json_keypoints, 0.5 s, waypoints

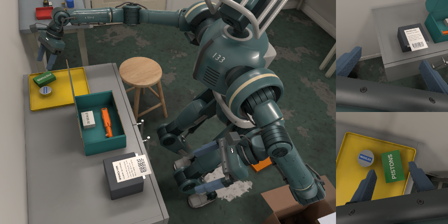R 700 -328 95, 48 26 -84, 47 -88 0, 61. L 325 400 258, 74 -20 -64, -37 -91 -15, 110. Base. Camera 590 692 906, -29 -59 -76, -94 33 11
{"right": {"points": [642.6, -358.8, 195.3, 681.1, -292.0, 94.8, 719.8, -363.7, 94.9]}, "left": {"points": [235.4, 423.1, 334.1, 300.4, 340.1, 247.5, 349.0, 459.0, 267.5]}, "base": [0.0, 0.0, 0.000]}

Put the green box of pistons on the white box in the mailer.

{"right": {"points": [653.8, -349.6, 133.6, 693.1, -283.2, 33.1, 730.9, -355.4, 33.2]}, "base": [0.0, -0.1, 0.000]}
